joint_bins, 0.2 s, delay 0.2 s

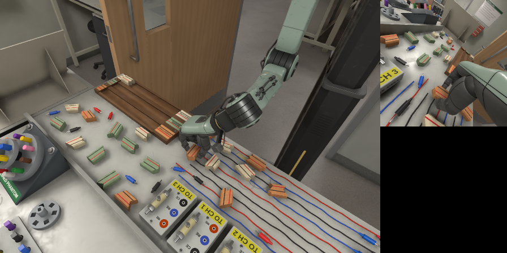R joints -87 6 97 -38 -101 84, 228 427 37, 0 0 -100, 100 -9 0, 16, tips 19 32 148, 20 80 150, 8 53 76, -13 51 68. Torso joints 817. Base. Camera 26 851 637, 32 -62 -72, -87 -49 3

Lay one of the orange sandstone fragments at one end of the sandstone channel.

128 131 120 129 125 140 3 128 128 128 128 128 128 128 128 128 128 128 128 128 128 128 128
